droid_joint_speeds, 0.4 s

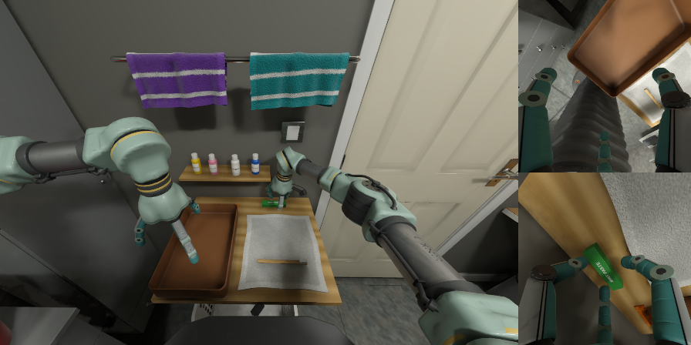R joints 80 10 -84 50 -132 92 75, 677 -87 51, 17 5 -98, -47 88 -3, 56, tips 0 -36 147, 31 18 147, -31 18 147. L joints 106 48 -88 129 -112 115 27, 373 199 230, 0 -1 -100, 96 -27 0, 142, tips 0 82 147, 71 -41 147, -71 -41 147. Torso joints 396. Base. Head 0 35. Camera 115 1 597, 82 0 -58, 0 -100 0

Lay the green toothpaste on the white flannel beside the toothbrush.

[0.00, -0.05, -0.01, -0.11, 0.00, -0.03, -0.06, 0.61, 0.000, 0.000, 0.000, 0.000, 0.000, 0.000, 0.000, 0.000, 0.000, 0.00, 0.00, 0.00, 0.00, 0.00, 0.00, 0.00, 0.00, 0.000, 0.000, 0.000, 0.000, 0.000, 0.000, 0.000, 0.000, 0.000, 0.000, 0.000, 0.000, 0.000, 0.00, 0.00]
